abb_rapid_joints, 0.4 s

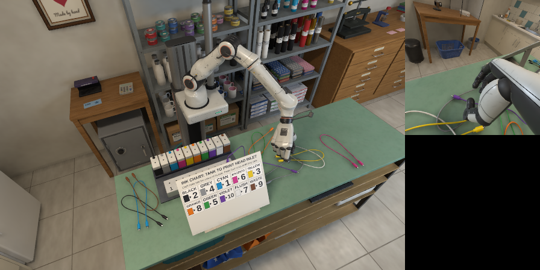R joints -37 38 93 -70 53 120, 694 309 954, 25 20 -95, 62 -78 0, 17, tips 24 39 155, 24 94 156, 9 62 105, -14 57 94, -30 55 84. Torso joints 584. Base. Camera 1248 -348 1960, -66 20 -73, 36 93 -7
MoveAbsJ [-36.5,37.5,92.7,-70.0,53.2,119.5], vmax, fine, tool0;
g_MoveTo 17.4;
Set_thumb [23.7,39.3,154.6];
Set_index [24.4,94.0,156.5];
Set_middle [8.9,62.0,105.1];
Set_ring [-14.1,57.2,94.0];
Set_little [-30.2,55.1,84.4];
Set_torso [584.4];
Set_base [0.0,0.0,0.0];

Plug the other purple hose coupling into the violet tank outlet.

MoveAbsJ [-36.4,42.5,91.4,-72.8,50.7,124.5], vmax, fine, tool0;
Set_thumb [23.3,38.6,155.2];
Set_index [24.2,94.2,157.2];
Set_middle [8.9,62.1,105.3];
Set_ring [-14.2,57.3,94.1];
Set_little [-29.8,55.0,84.2];
